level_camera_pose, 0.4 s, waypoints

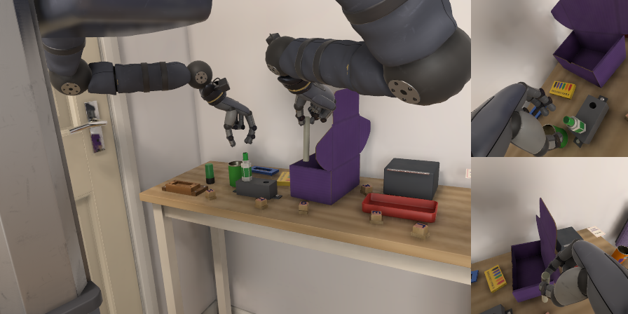R 162 157 863, -15 83 54, 96 0 27, 3, tips 15 34 124, 16 60 125, 7 45 63, -10 42 56, -22 42 51. L -2 230 1019, 0 100 0, -86 0 -51, 36, tips 15 -21 124, 24 -72 125, 6 -72 126, -10 -40 66, -21 -40 59. Base. Camera 389, -2 26 96, 100 7 0
R541539466485583554596500527003t500500500i500500500m500500500r500500500l500500500 L499558505500600500414500449036t500500500i500500500m500500500r500500500l500500500 B500500500

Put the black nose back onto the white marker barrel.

R540539466485583554596500527000t501507498i501493498 L481558523500600500447500415045t500505500i500495500m500495500l501500500
